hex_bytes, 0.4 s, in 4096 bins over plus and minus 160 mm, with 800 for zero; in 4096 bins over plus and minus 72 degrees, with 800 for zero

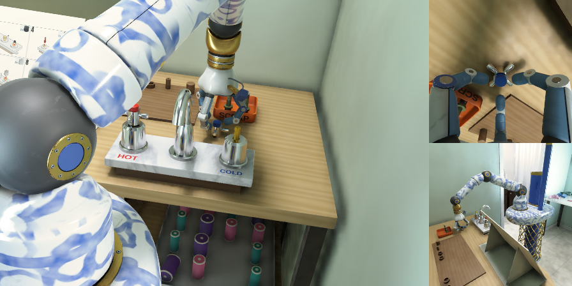R 47 496 903, 0 100 0, -100 0 -6, 44, tips 0 -30 132, 26 15 132, -26 15 133. Base. Camera 1372, 5 52 85, 100 -10 0

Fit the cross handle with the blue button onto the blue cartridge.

8477D6921800800800B9E80081C8007D67EC7FE8337EE803800800800
